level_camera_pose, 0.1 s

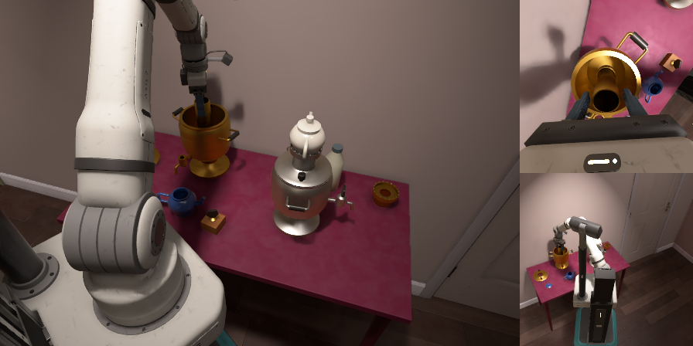R -167 542 859, 1 100 0, 13 0 -99, 62. Base. Camera 785, 1 69 73, 100 -1 0
R458636465501600500513500401062 B500500500

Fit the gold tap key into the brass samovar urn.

R458635465501600500513500401062
